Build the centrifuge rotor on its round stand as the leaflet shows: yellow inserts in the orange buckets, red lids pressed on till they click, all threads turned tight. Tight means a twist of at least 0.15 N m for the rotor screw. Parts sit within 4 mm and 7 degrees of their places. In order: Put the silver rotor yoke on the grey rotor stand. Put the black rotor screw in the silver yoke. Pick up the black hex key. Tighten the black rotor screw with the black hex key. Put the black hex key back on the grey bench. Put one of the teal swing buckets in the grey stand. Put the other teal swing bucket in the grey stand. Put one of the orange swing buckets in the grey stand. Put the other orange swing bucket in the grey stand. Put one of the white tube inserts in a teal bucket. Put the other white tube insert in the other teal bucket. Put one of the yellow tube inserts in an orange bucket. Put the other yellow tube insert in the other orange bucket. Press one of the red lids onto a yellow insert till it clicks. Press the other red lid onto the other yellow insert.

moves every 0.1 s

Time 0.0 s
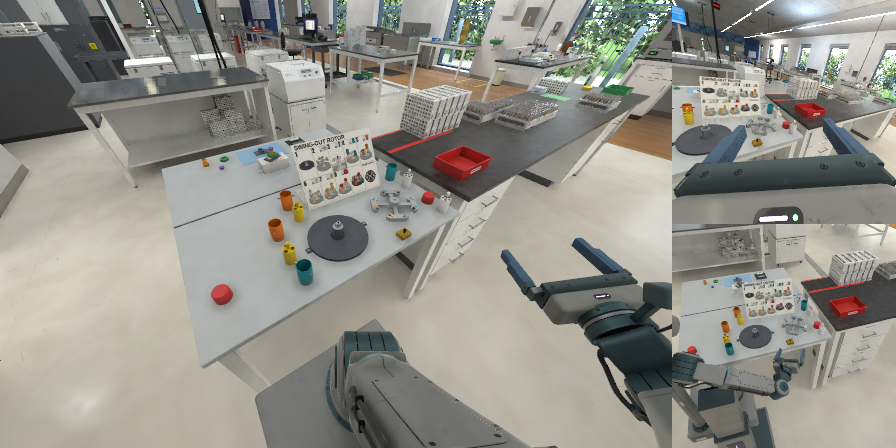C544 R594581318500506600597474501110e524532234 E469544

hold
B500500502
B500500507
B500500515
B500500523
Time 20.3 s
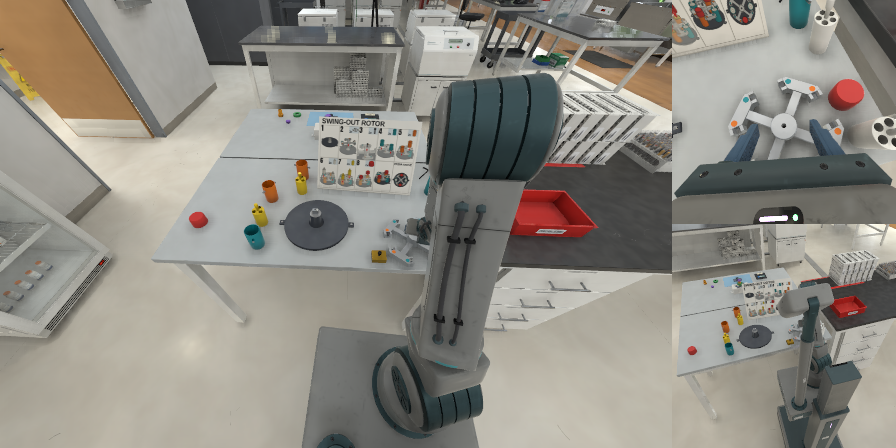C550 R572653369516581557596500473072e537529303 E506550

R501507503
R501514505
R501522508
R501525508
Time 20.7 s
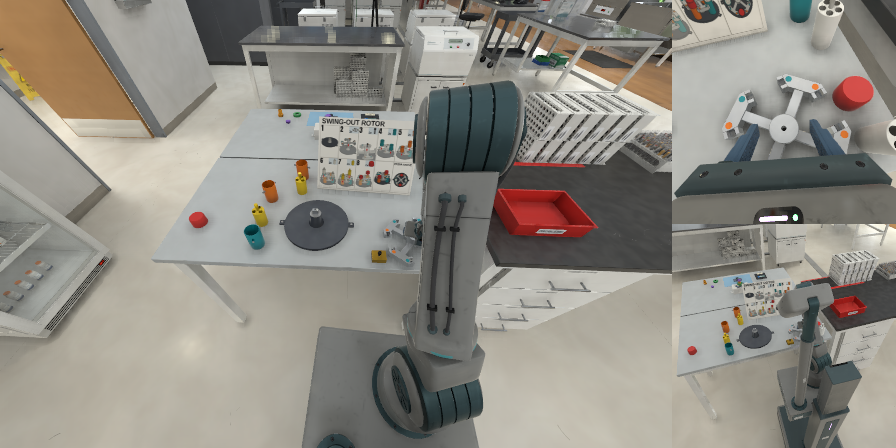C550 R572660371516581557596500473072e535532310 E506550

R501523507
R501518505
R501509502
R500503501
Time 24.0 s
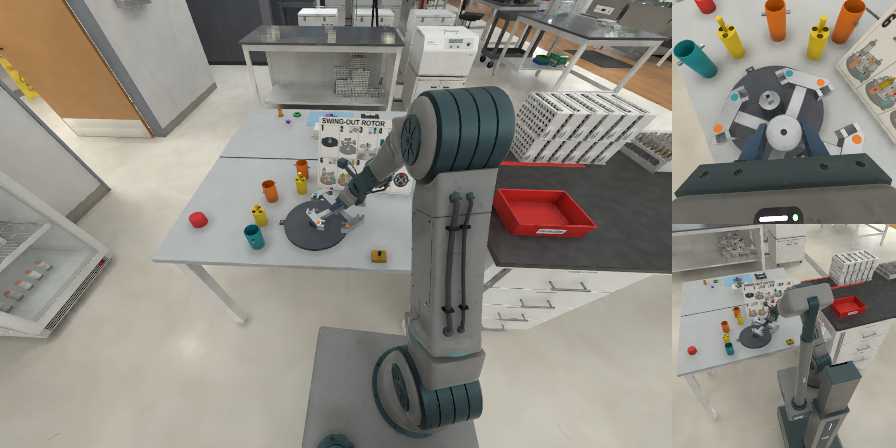C550 R498642392449581527547500588047e534534311 E506550

R480497504500490501500
R489497502500494501500
hold
hold
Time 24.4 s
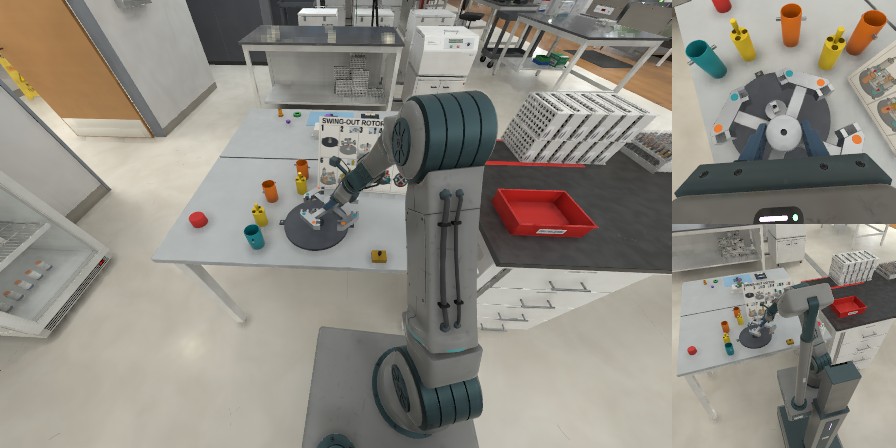C550 R494642393446581523540500592047e532536314 E506550

hold
hold
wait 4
R493497500
R485497501
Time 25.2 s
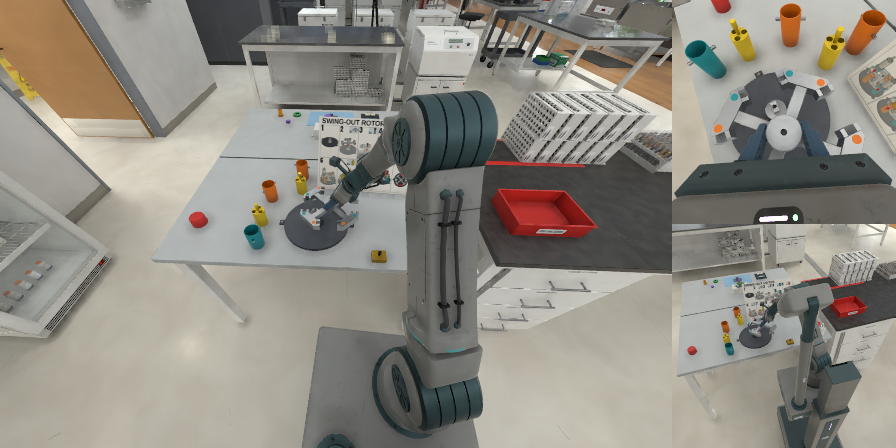C550 R493642393446581524540500592047e531536314 E506550

R475498502
R471499503
R474501502
R482503501
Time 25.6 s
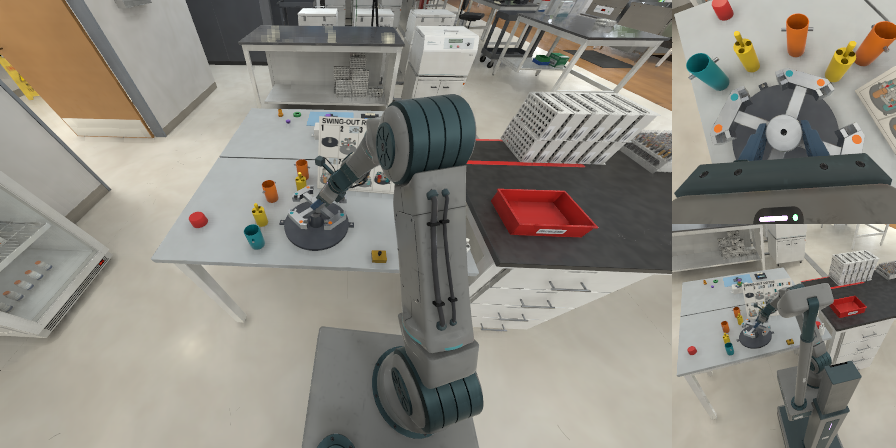C550 R482643394446581523540500592047e527538316 E506550

R493501500
R499498500
hold
hold
R501500499500499500500
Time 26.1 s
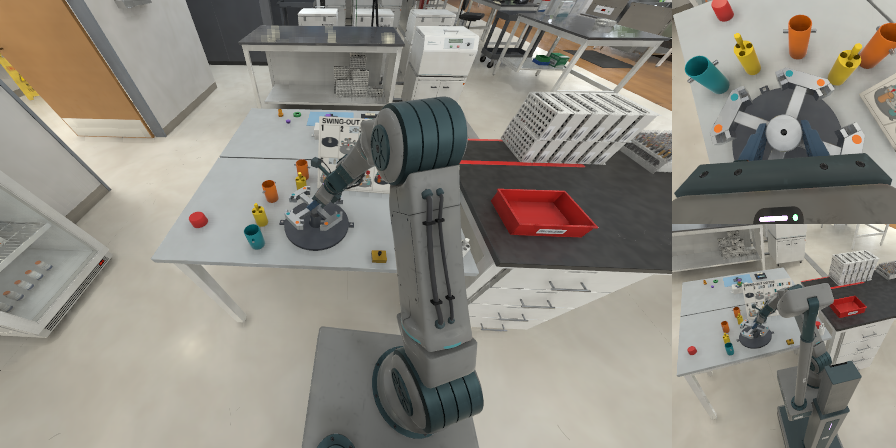C550 R480644394446581523540500592047e526539316 E506550

R501502499
R501505499
R501506499
R501508499
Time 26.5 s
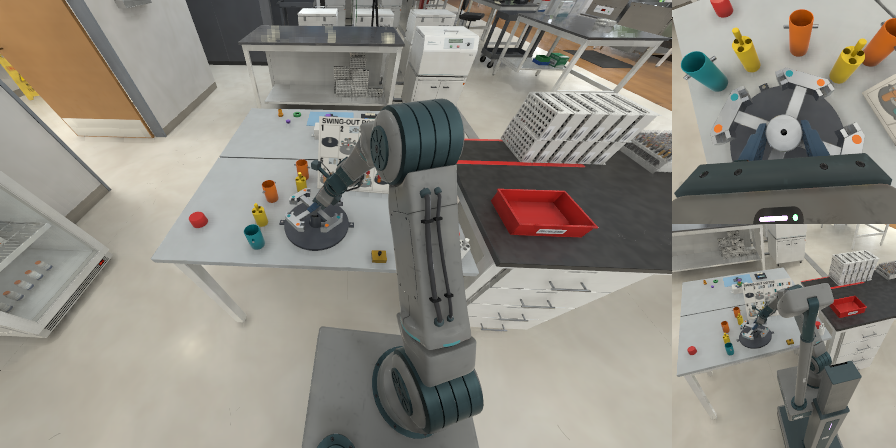C550 R480647394446581523539500592047e526540318 E506550

R501508499
R501505499
hold
hold
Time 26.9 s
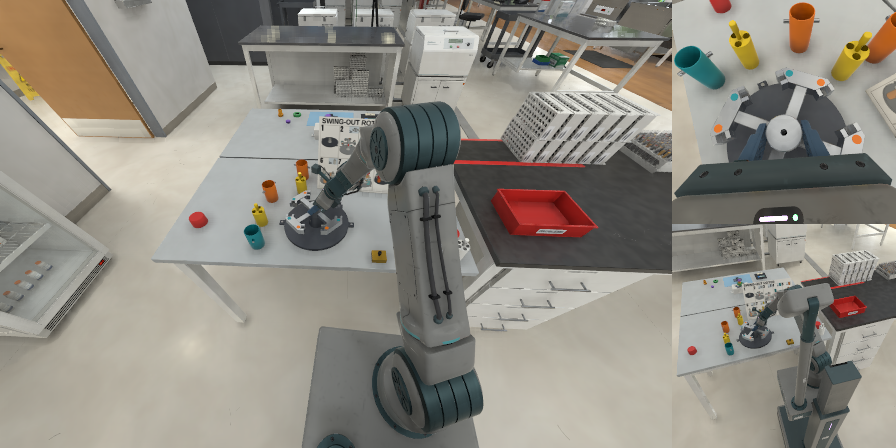C550 R480650395446581523539500592047e526541320 E506550

R501501500500500500517
hold
hold
hold
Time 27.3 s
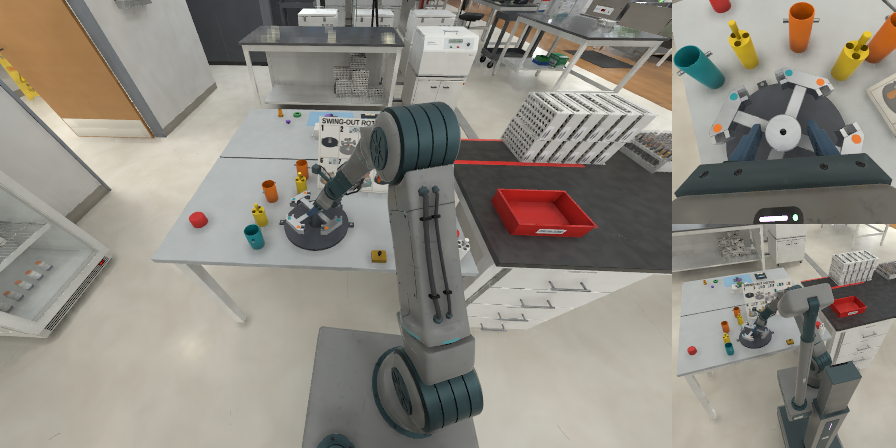C550 R480650395446581523539500592064e526541320 E506550

R500500499
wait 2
R503492498500501500500
R509485495500503500500
R521483486500505500500
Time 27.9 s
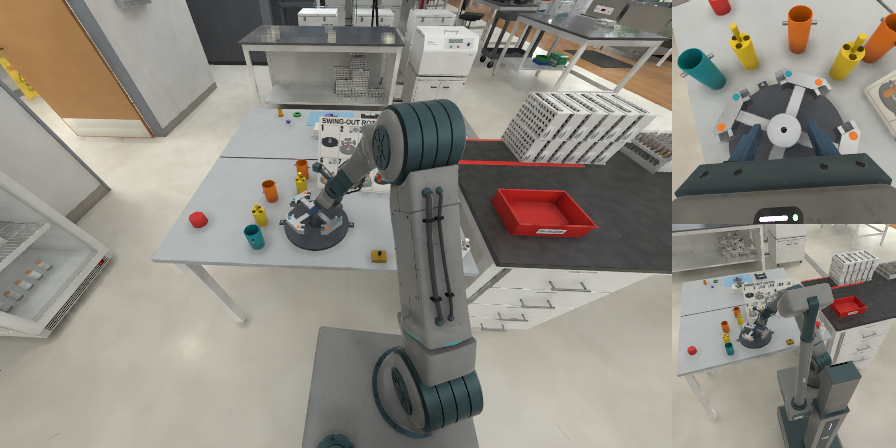C550 R482647394447581524541500591064e527539318 E506550

R534489477500505500500
R542495472500505500500
R546501470500505500500
R546505469500504500500
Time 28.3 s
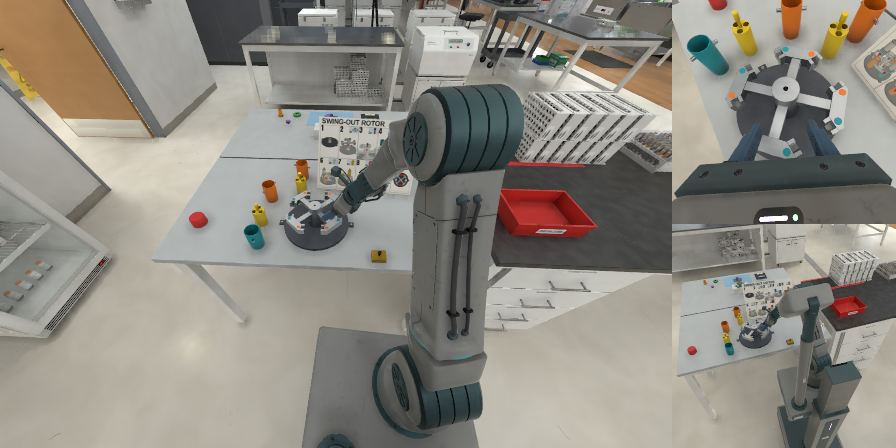C550 R498644383449581529548500588064e535532308 E506550

R546507469500503500470
R545509469499503500500
R545510469499503500500e512494488
R545510469500503500500
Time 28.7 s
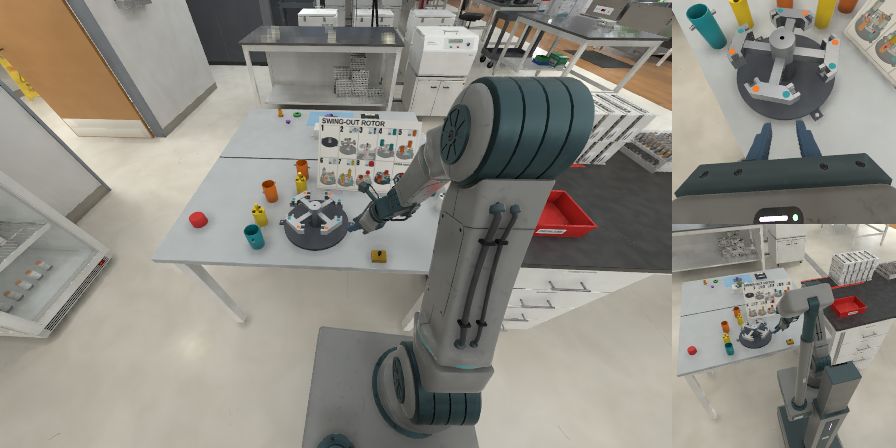C550 R517648369450581531552500585034e542528302 E506550

R545510469500503500500
R544511471499503499500
R540511473499503499500
R531509478500503500500
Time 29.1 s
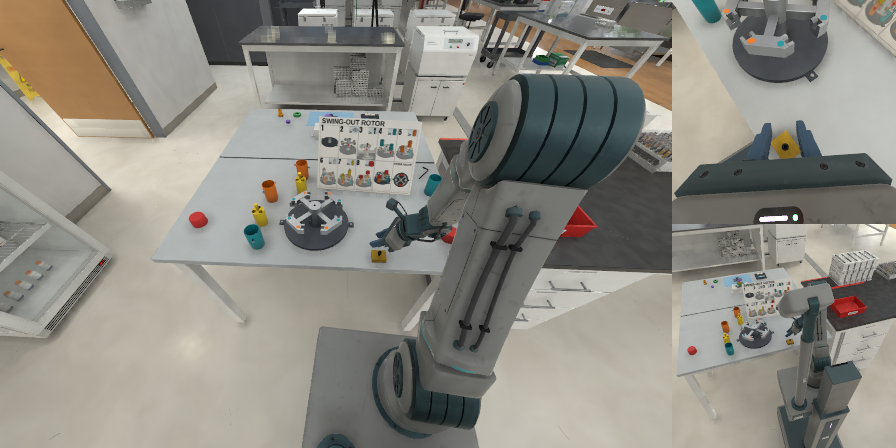C550 R534652357451581533556500583034e548527299 E506550

R522507485500502500500
R511504493
R503502498
hold
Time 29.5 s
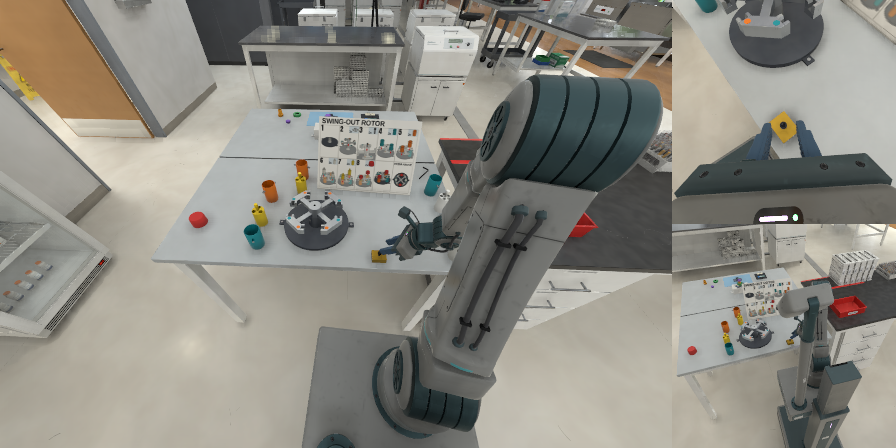C550 R540654353452581534558500582034e551527299 E506550

hold
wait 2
R500500500500501500500
R500500501
hold
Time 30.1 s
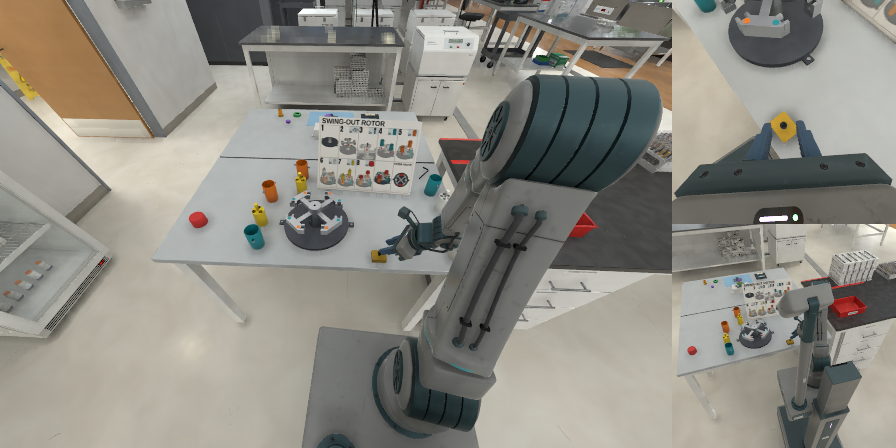C550 R540654353452581534558500581034e551527299 E506550

hold
hold
R498506501
R495512502
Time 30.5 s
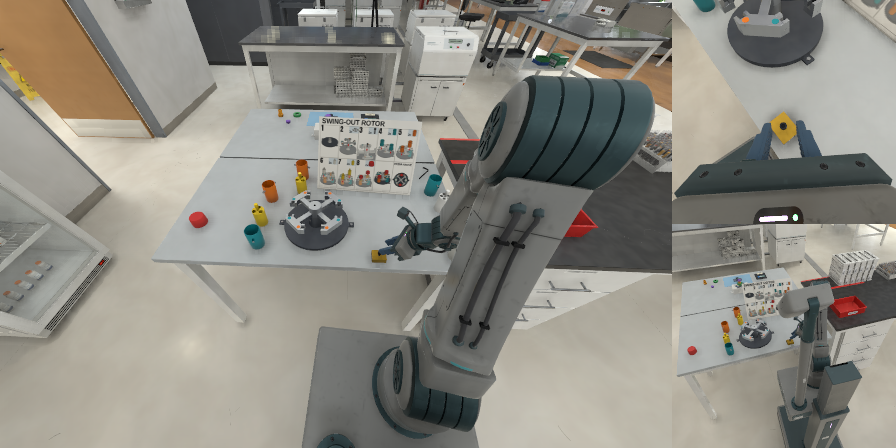C550 R539655354452581534558500581034e551528300 E506550

R492518503
R491521503
R493520503
R496515503
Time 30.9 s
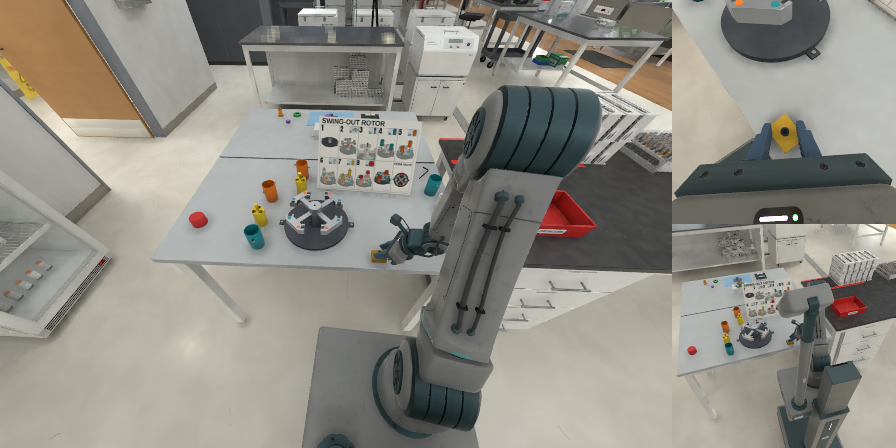C550 R536663355452581534558500581034e552532309 E506550

R499508501
R500503500
hold
hold
R500500500500499500466
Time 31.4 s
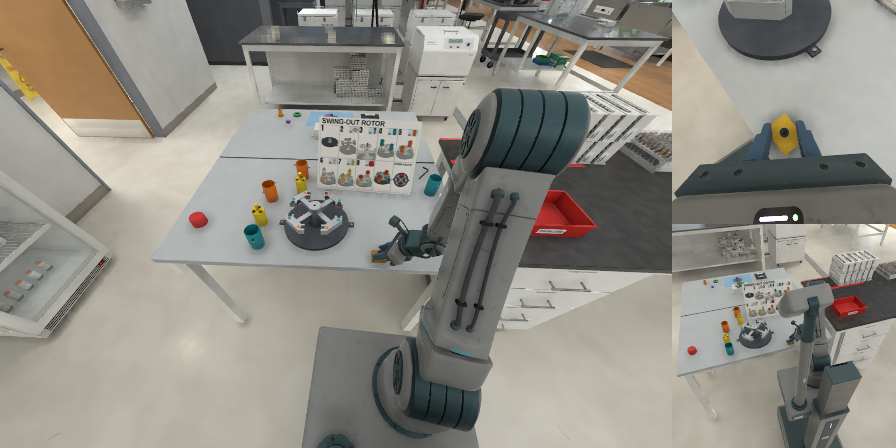C550 R536665355452581534558500581034e552534311 E506550

hold
hold
hold
R500494500
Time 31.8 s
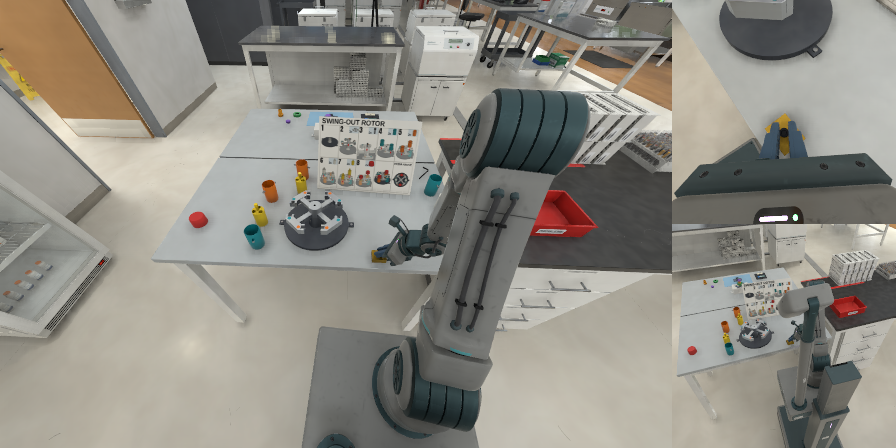C550 R536665355452581534558500582011e552534311 E506550

R500485500
R494475504500499500500
R483468511500496500500
R471467520500493500500
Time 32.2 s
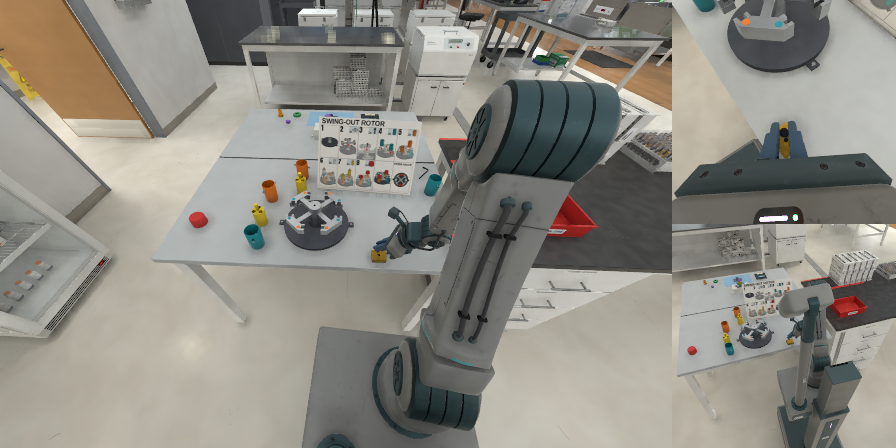C550 R533656357451581533556500583011e549529303 E506550

R463470527500492500500
R458475530500492500500
R456477531500493500500
R456479531500493501500
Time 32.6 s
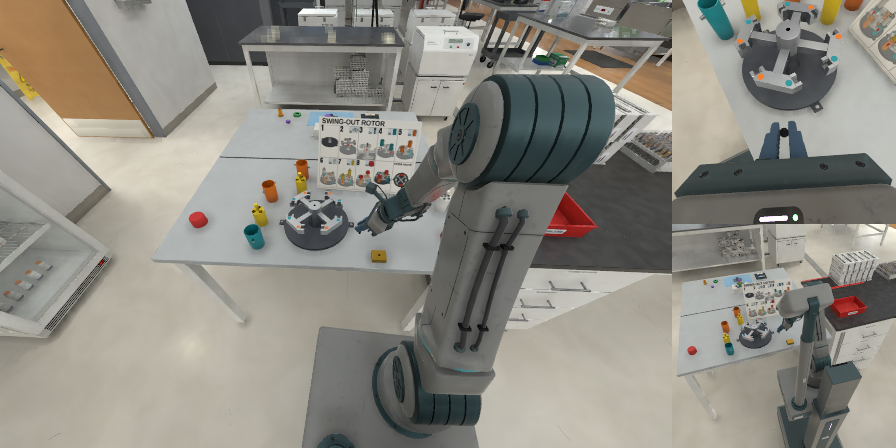C550 R517644369448581527546500589011e542527300 E506550

R457479532500493501500
R456480532500493500500
R455481531500493500500
R456484531500492500500
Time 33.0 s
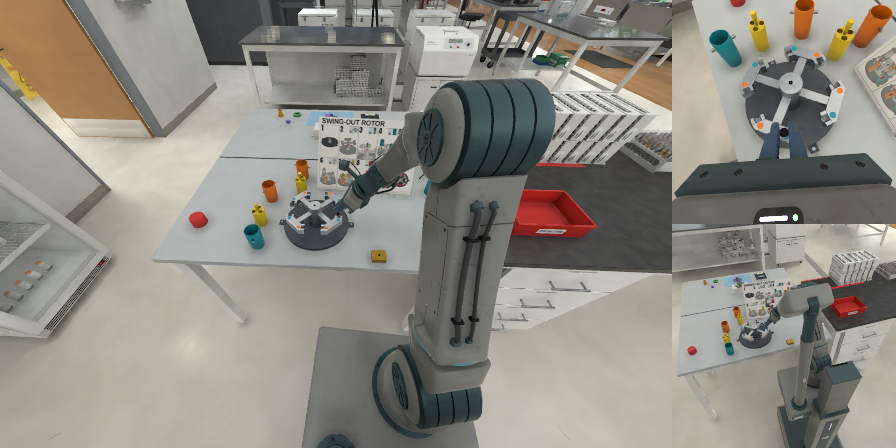C550 R498636383446581521536500593011e535530306 E506550

R458488531500491501500
R465495525501491501500
R475503517501492500500
R487505509501494500500
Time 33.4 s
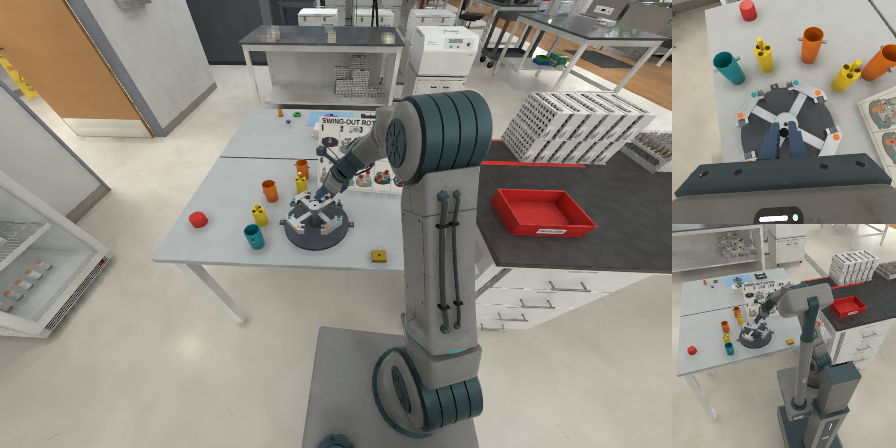C550 R484634393444581514524500597011e529536314 E506550

R496503503
hold
hold
R500500500
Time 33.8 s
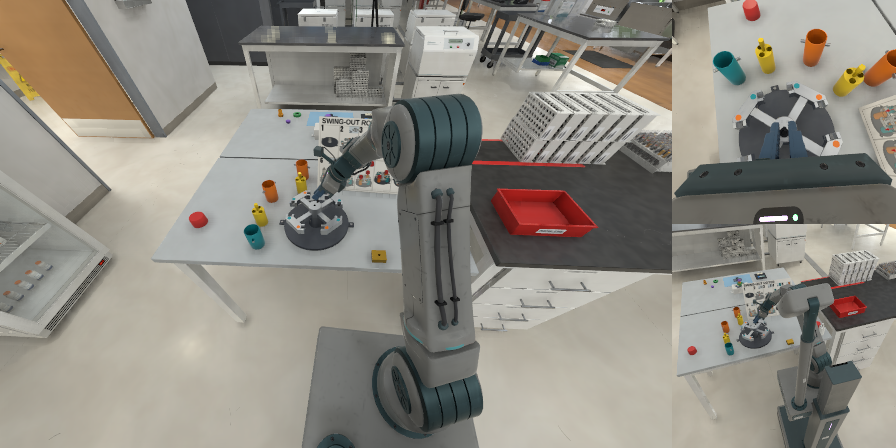C550 R483635394443581513522500598011e529537316 E506550

R497502501
R492506500500500501500
R491509500500500502500
R495510500
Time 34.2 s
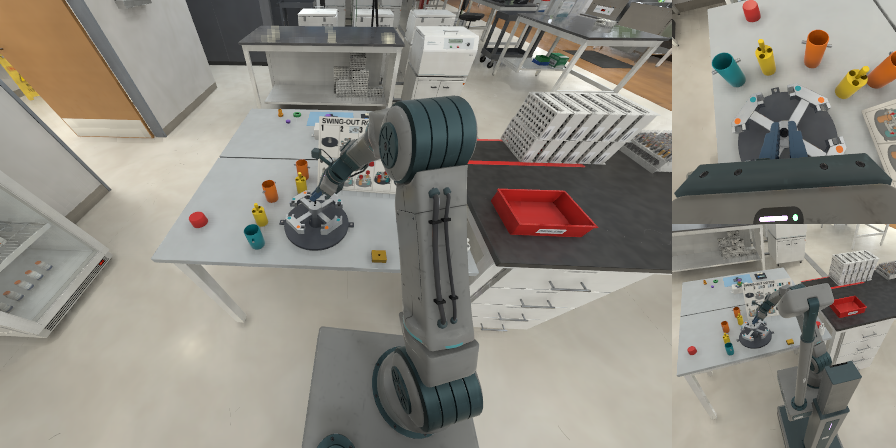C550 R480637394442580513522500598011e528538317 E506550

R500508500
R501506500
R500507500
R500510500
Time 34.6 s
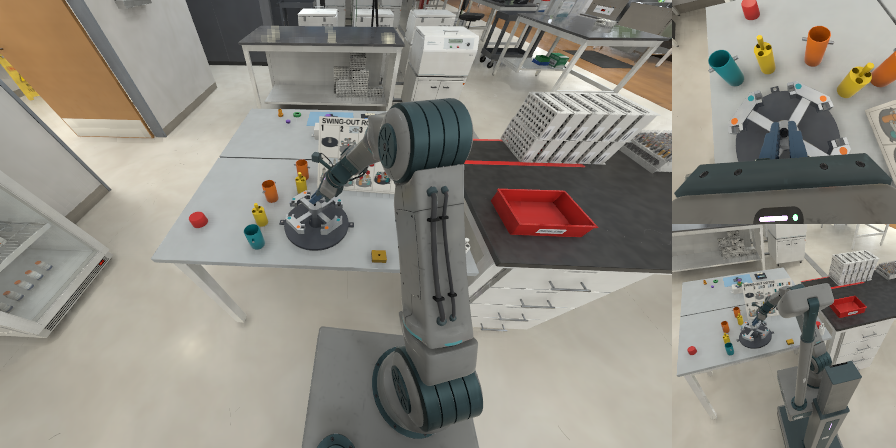C550 R480640394442580513522500598011e528540319 E506550

R500512500
R500512500
R500508500
R500504499
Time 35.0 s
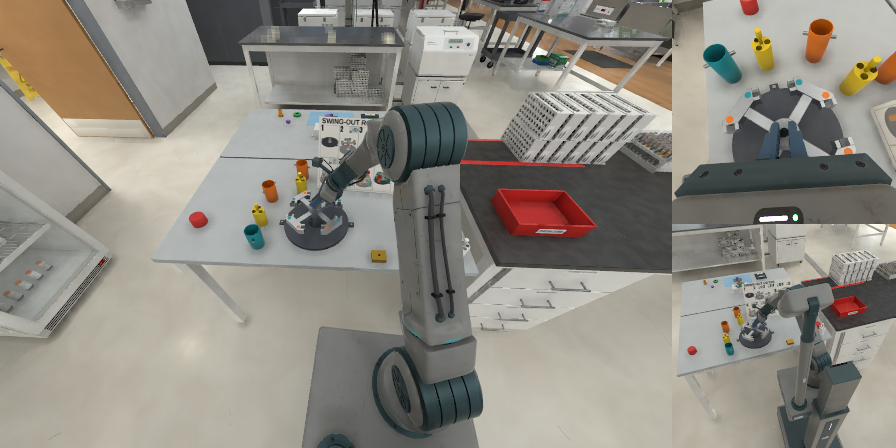C550 R480644394441580513522500598012e529541321 E506550

hold
hold
R500504499500500499516
hold
hold
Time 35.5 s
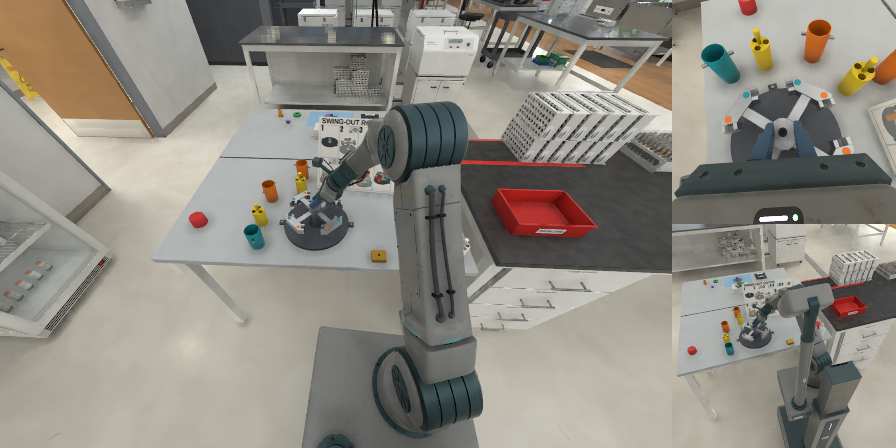C550 R480644395442580514522499598027e529541321 E506550

hold
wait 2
R500496498499499500500
R503488499499497499500
R514484501500492497500
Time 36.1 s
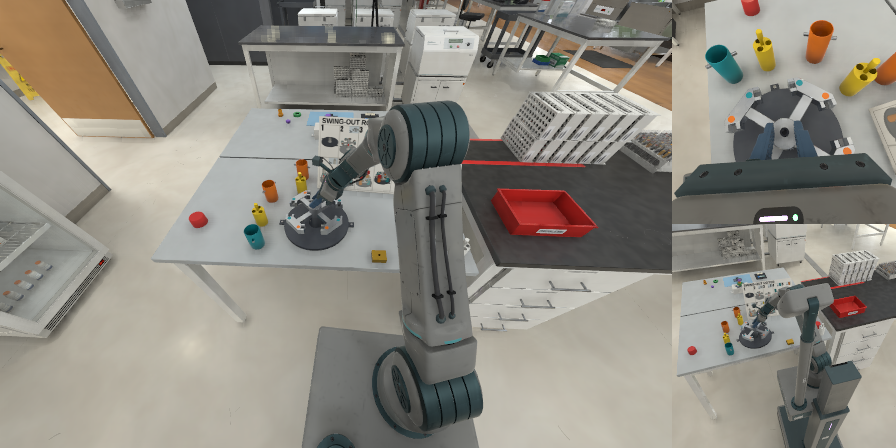C550 R480642394442580512520500598027e529541320 E506550

R526487501500487496500
R535492502499484495500
R539496503499482495500
R540497503500481495500
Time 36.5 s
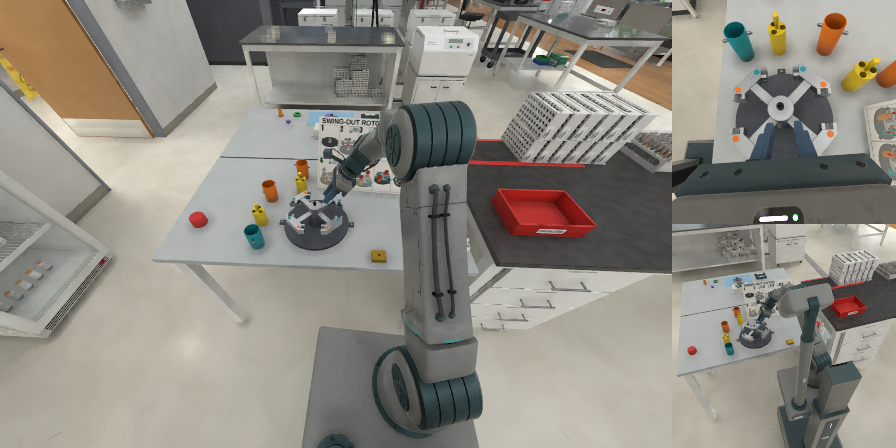C550 R493638395446584499498500600027e532542322 E506550

R542498503500481494500
R542499503501482494500
R541500503501482495500
R541500503501481495500
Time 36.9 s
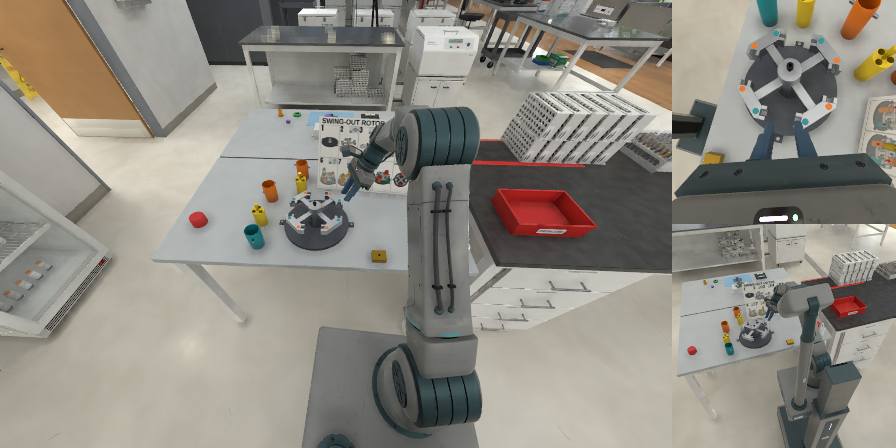C550 R511637396454588487472500596027e537545327 E506550

R542500504502481495500
R542500504503482495500
R542500504503482495500
R542501505503482495500
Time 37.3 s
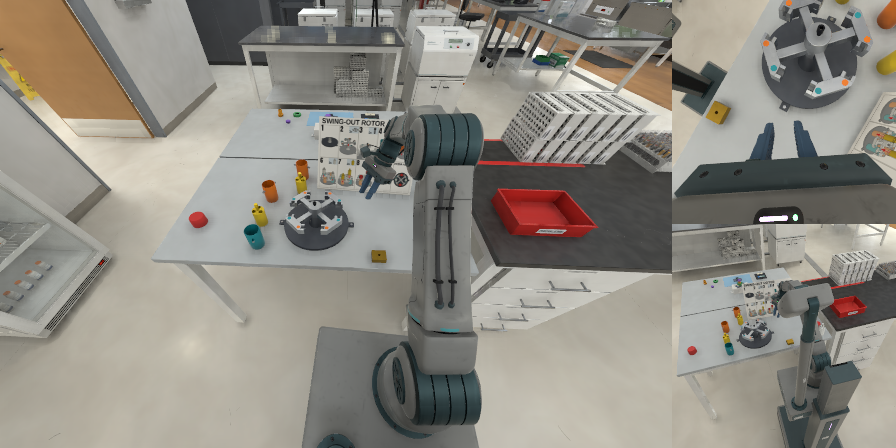C550 R528637398465591479447499585027e542549330 E506550

R542501505503482495500
R542500505503482495500
R543500505503482495500
R542501506504481496500
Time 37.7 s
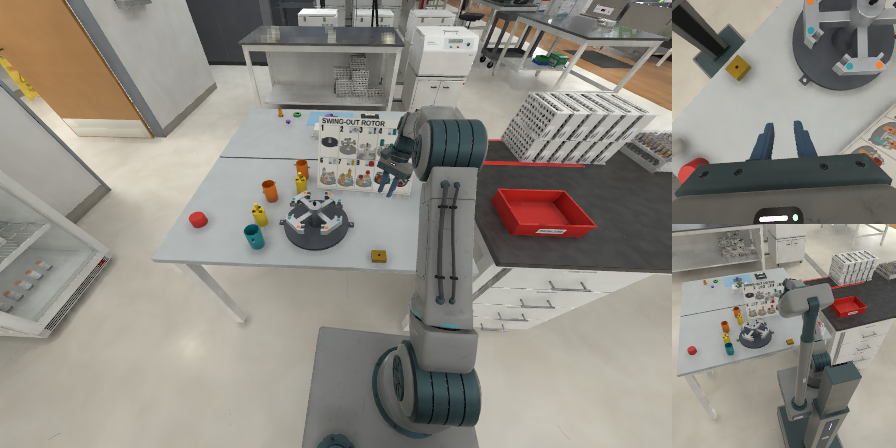C550 R546637400478594476426500568027e547552333 E506550

R542501506504481497500
R542500505504482497500
R542500506505482497500
R542500506505482497500
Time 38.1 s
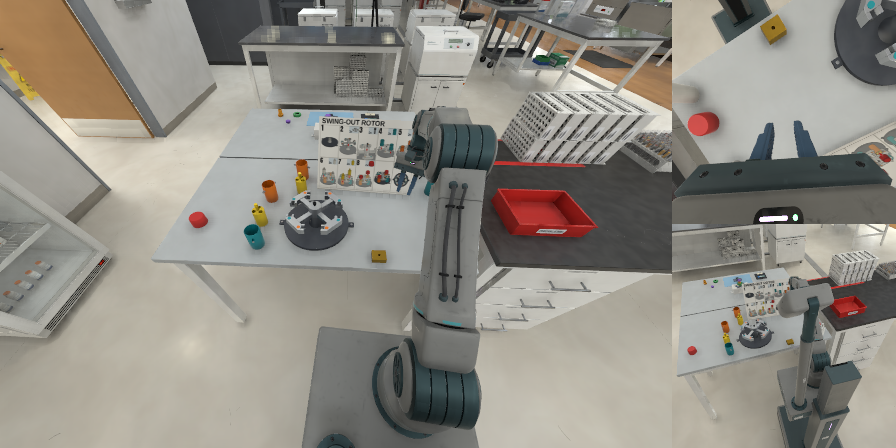C550 R564637402488597477411500545027e553555334 E506550

R542500506505482497500
R542501506505482498500
R541500507506482499540
R541500507506482499540
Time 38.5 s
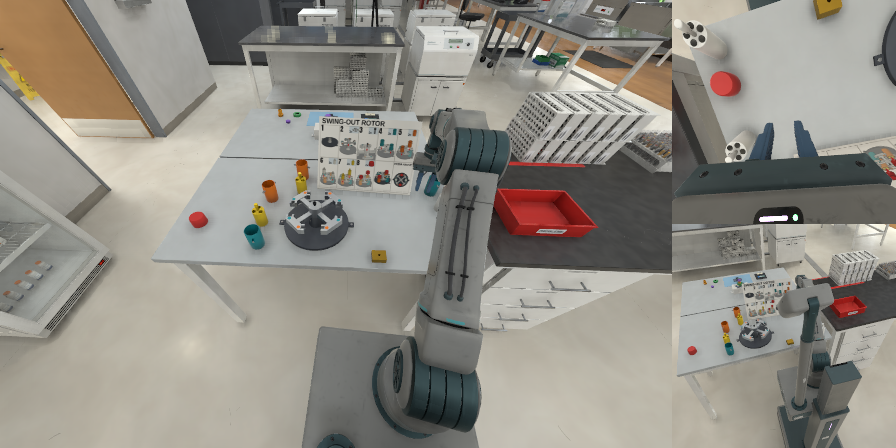C550 R582637405496598483402500520042e560557334 E506550

R541500507505482499540
R541501507505481499540
R541501507506482499528
R540500506506482500500
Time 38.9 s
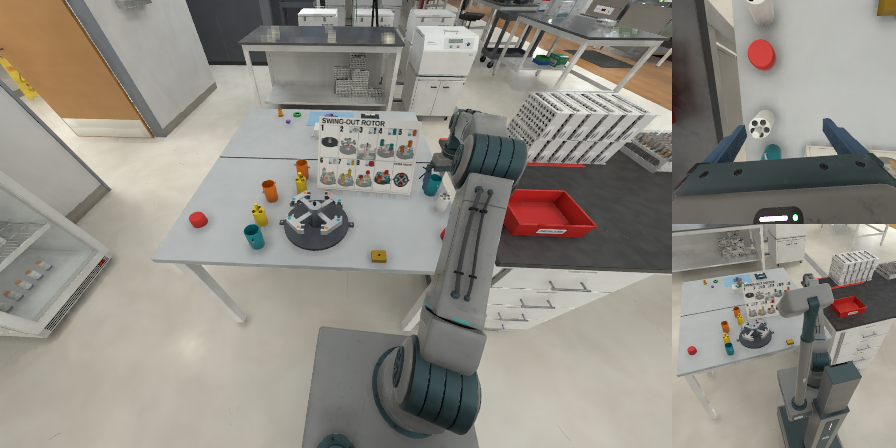C550 R599638408501599490400500493109e568560334 E506550

R540500506505482501500
R538501507505482501500
R535502506505484501500
R526501504504488501500
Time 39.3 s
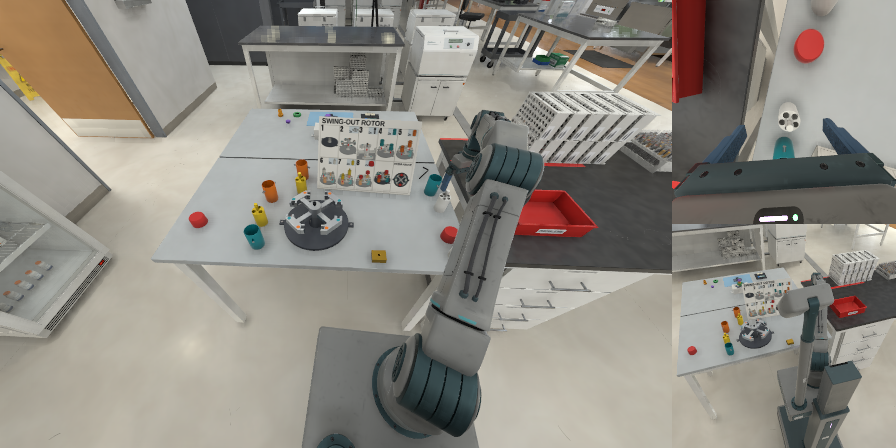C550 R615638411501600497405500467109e578566334 E506550

R517501502503492501500
R508501502502495500500
hold
hold
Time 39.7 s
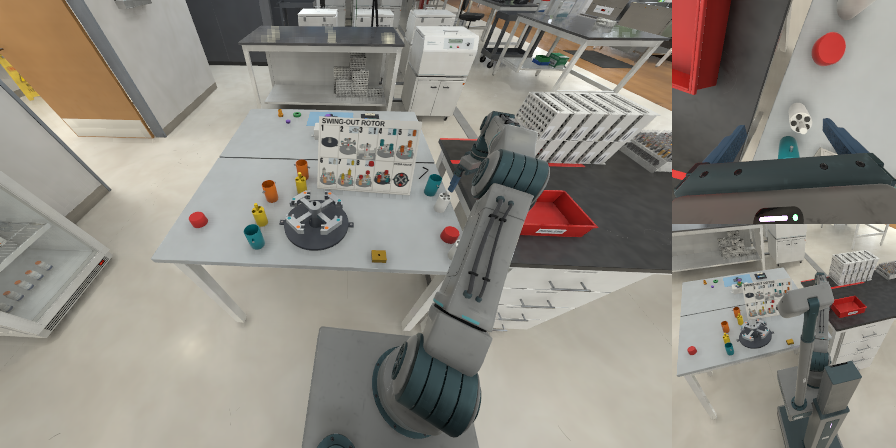C550 R620638411500600500409500460109e581568334 E506550

hold
B501500500
B508500501
R500500500 B521500504
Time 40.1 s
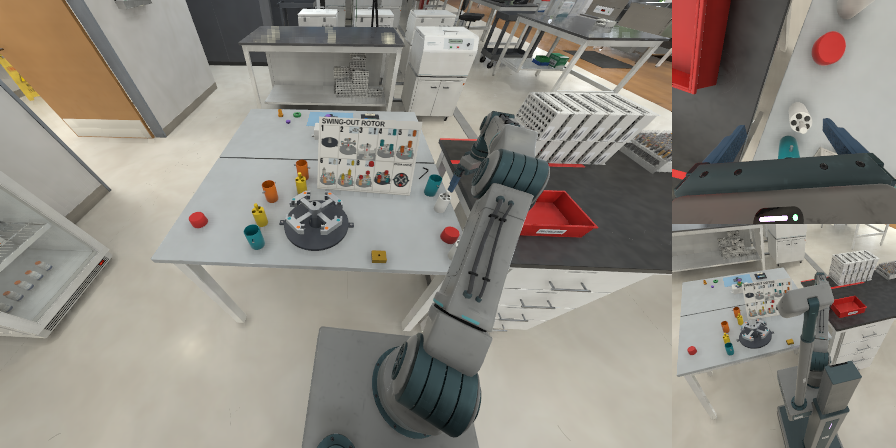C550 R620638412500600501408500460109e581568334 E506550

B536500507
B548500509
B556501510
B560501511
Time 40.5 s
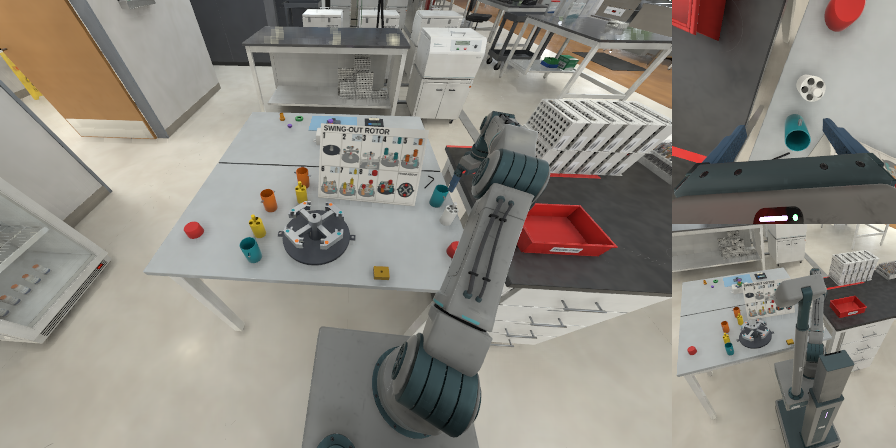C550 R620638411500600500408500460109e581567334 E506550

B560501511
B555500508
B547500507
B535500506
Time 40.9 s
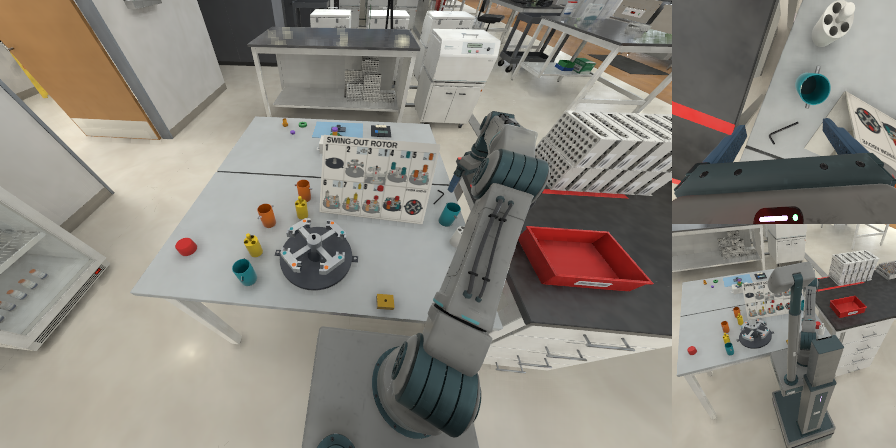C550 R620639411500600500408500460109e581568333 E506550

B520500505
hold
hold
hold
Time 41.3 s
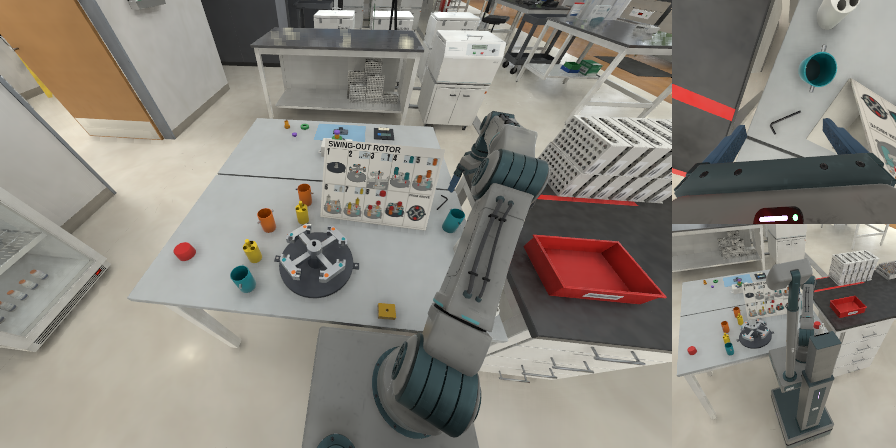C550 R620638411500600500408500460109e581568334 E506550

hold
hold
hold
R499506503500497500500
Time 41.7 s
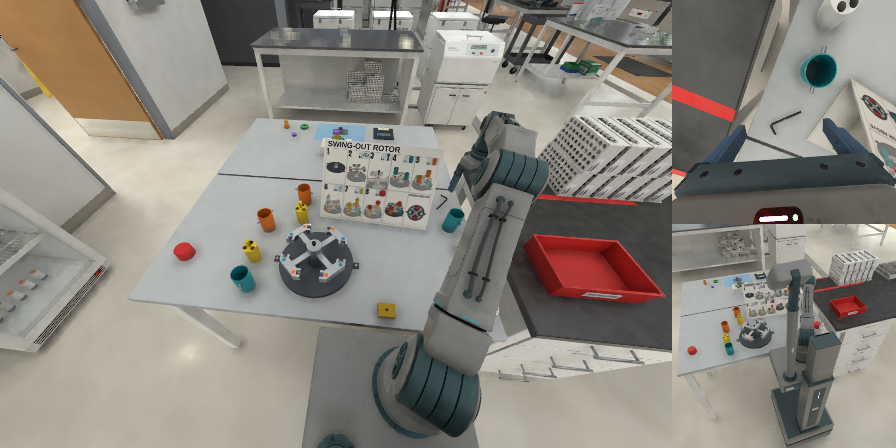C550 R620638411500600500408500460109e581568334 E506550

R497515507500494500500
R495526512500490500500
R494533515500487500500
R493538517500485500500
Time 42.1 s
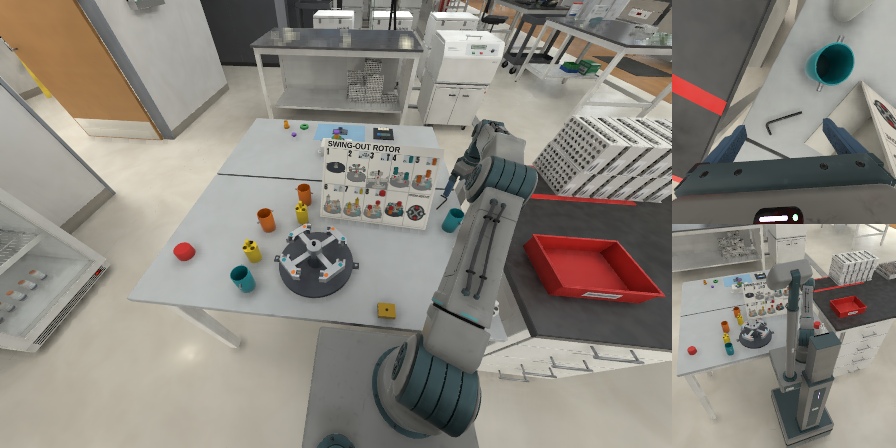C550 R618648416500600500415500448109e581575338 E506550

R492539517500485500500
R493537515500487500500
R495533511500490499500
R497529507500494499500
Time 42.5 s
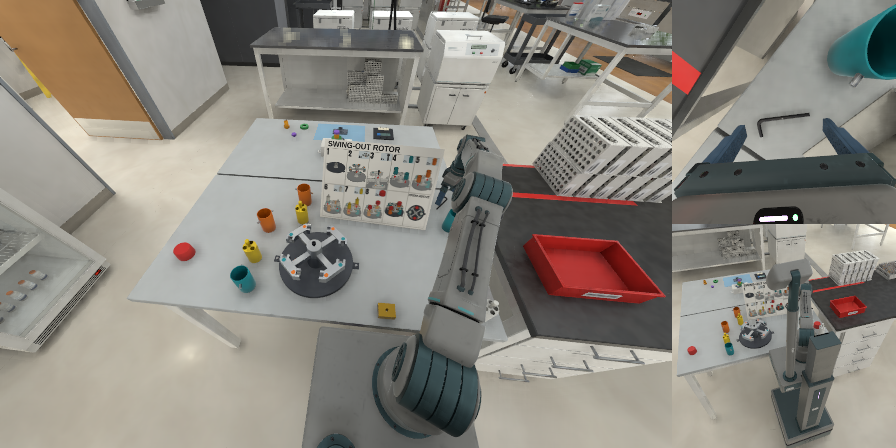C550 R615664422500600499426500433109e581588343 E506550

R498524503501497500500
R499518501
R500510500
R500505500
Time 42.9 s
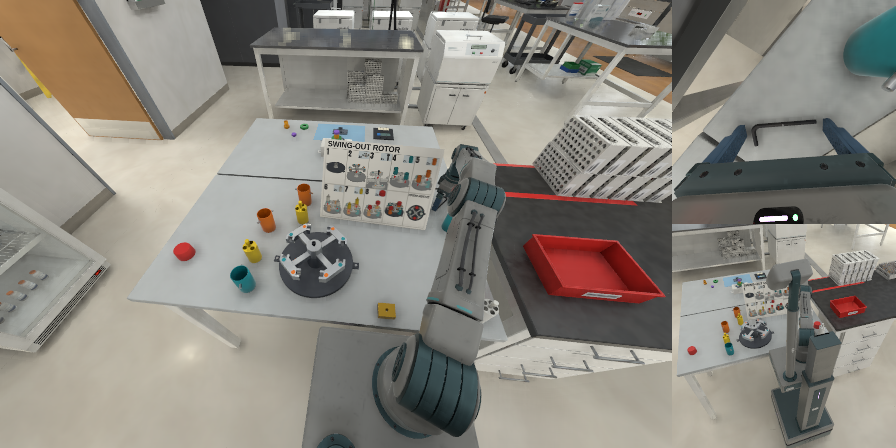C550 R615671423500600500428500431109e581593344 E506550

hold
hold
R500500500500500500460
R500500500500500500460
R500500500500500500460
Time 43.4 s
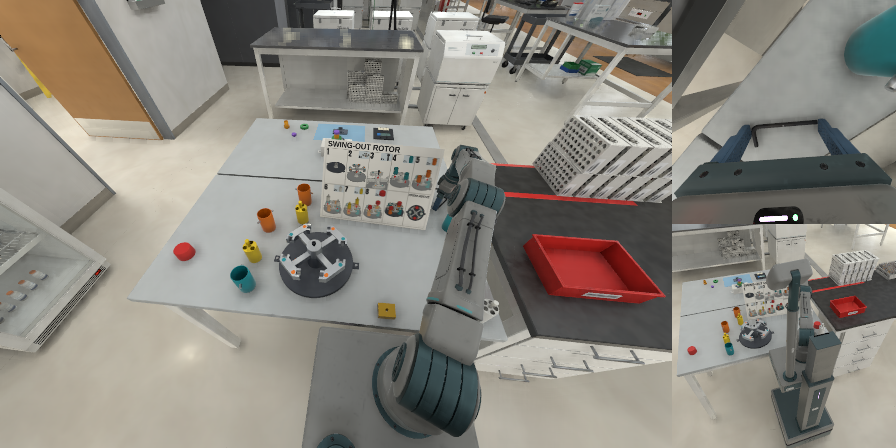C550 R615672423500600500428500431093e581593344 E506550

R500500500500500500490
R500499500500500500490
R500491498500501500490
R502481496500502500500
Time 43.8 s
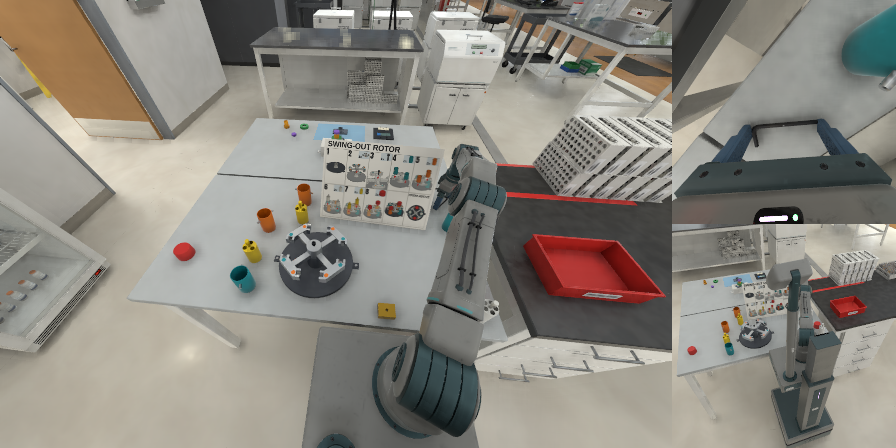C550 R615669422500600500427500431093e581592344 E506550

R507468487500507500500
R511461478500512500500
R513457469499516500500
R510458465498518499500
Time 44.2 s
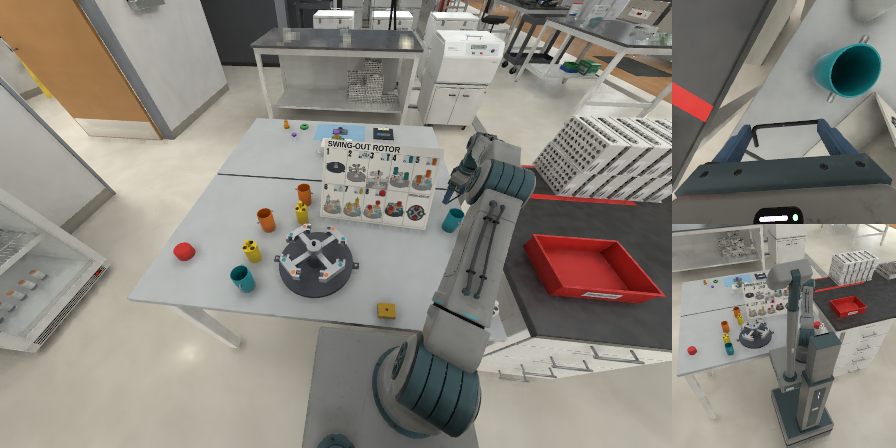C550 R619654412500600500416500446093e582575337 E506550

R505462463497519499500
R498466462496519498500
R490472462493519498500
R482477463491518498500
